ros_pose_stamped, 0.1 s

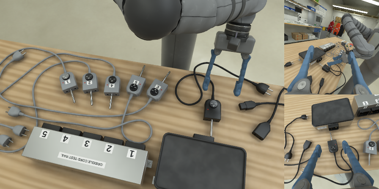R 341 100 136, 60 -13 -79, -21 -98 1, 78. L 345 287 323, 29 -95 -7, -94 -30 13, 124. Camera 686 -97 798, -44 -6 -90, -2 100 -6
right_pose: {position: {x: 0.3415, y: 0.0995, z: 0.1358}, orientation: {x: 0.942, y: -0.097, z: 0.320, w: 0.036}}
right_gripper: {position: 0.0777}
left_pose: {position: {x: 0.3447, y: 0.2873, z: 0.3227}, orientation: {x: 0.615, y: -0.395, z: 0.522, w: 0.440}}
left_gripper: {position: 0.1240}

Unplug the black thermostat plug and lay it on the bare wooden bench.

finished: true
